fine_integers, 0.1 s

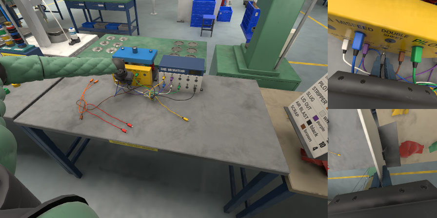R 774 -478 380, -3 20 -98, 13 -97 -20, 4. L 881 543 56, 49 7 -87, 13 -99 0, 12. Base. Head 19 45. Camera 141 26 670, 67 24 -71, 33 -94 0
77441,-47771,38001,-29306,-1940,255,394,88135,54311,5558,-29930,-1953,-7956,1188,0,0,0,3399,7769

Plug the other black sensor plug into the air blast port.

77506,-47768,38234,-29234,-1934,219,0,88278,54286,5491,-29938,-1943,-7940,0,0,0,0,3391,7769
